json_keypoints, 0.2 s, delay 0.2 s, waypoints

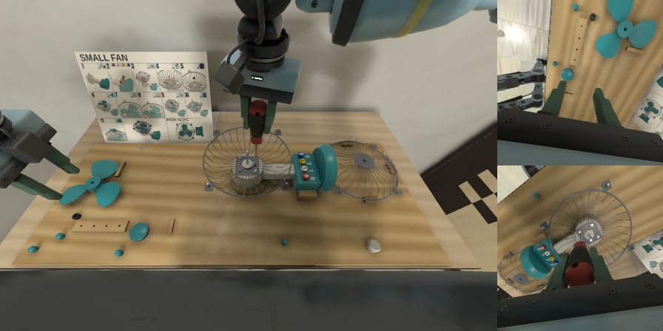R 474 -17 274, 0 1 -100, 29 96 1, 33. L 370 352 227, 0 0 -100, 100 -1 0, 46. Base. Head 0 55. Camera 201 0 516, 58 0 -82, 0 -100 0
{"right": {"points": [474.2, -19.0, 394.1, 466.3, -42.6, 273.8, 481.7, 7.7, 274.4]}, "left": {"points": [370.1, 352.3, 347.1, 402.4, 352.2, 226.9, 336.7, 352.6, 227.2]}, "base": [0.0, 0.0, 0.000], "head": [0.001, 0.954]}

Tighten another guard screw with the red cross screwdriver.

{"right": {"points": [475.1, -12.2, 394.1, 480.0, -19.5, 274.0, 468.1, -3.4, 274.2]}, "left": {"points": [371.6, 353.3, 346.0, 403.4, 352.4, 225.8, 337.7, 352.8, 226.3]}, "base": [-0.5, 0.0, 0.000]}
